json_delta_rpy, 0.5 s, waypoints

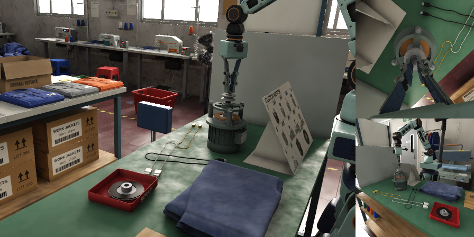R 508 -109 263, 0 0 -100, 61 79 0, 12. Base. Camera 64 1067 520, 48 -82 -31, -86 -51 5

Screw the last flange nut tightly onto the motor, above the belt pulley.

{"arm": {"position": {"x": -0.9, "y": 0.6, "z": -0.1}, "rotation": {"roll": 0.1, "pitch": 0.0, "yaw": -56.8}, "grip": 0.00}, "base": {"forward": 0.0, "left": 0.1, "turn_left": 0.0}}
